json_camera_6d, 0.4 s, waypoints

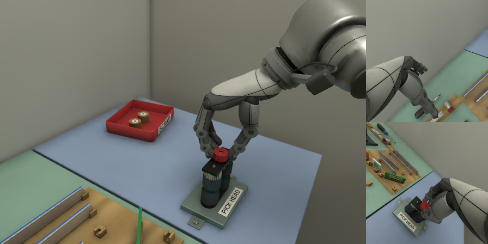R 68 48 473, -6 88 47, -95 -19 25, 17, tips 16 36 133, 25 71 135, 7 67 134, -11 65 131. L -332 14 186, -5 88 47, 74 35 -58, 104, tips 9 10 133, 25 -112 135, 6 -113 135, -11 -113 131. Base. Camera 1220, 5 -88 -48
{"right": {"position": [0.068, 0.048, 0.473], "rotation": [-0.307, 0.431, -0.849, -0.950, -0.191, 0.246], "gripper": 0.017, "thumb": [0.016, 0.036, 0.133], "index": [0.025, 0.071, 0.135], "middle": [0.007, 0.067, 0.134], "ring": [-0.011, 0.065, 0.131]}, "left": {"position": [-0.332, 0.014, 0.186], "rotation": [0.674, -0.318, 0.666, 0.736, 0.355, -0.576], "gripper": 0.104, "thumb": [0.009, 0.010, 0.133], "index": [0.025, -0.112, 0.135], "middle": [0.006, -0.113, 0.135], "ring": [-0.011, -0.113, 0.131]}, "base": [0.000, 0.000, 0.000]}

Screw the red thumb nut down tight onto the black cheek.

{"right": {"position": [0.067, 0.047, 0.472], "rotation": [-0.631, 0.334, -0.700, -0.773, -0.341, 0.535], "gripper": 0.000, "thumb": [0.021, 0.076, 0.112], "index": [0.022, 0.044, 0.124], "middle": [0.006, 0.056, 0.130], "ring": [-0.011, 0.066, 0.131]}, "left": {"position": [-0.333, 0.015, 0.186], "rotation": [0.674, -0.319, 0.666, 0.737, 0.354, -0.576], "gripper": 0.104, "thumb": [0.009, 0.010, 0.133], "index": [0.025, -0.112, 0.135], "middle": [0.007, -0.113, 0.135], "ring": [-0.011, -0.113, 0.131]}, "base": [0.000, 0.000, 0.000]}
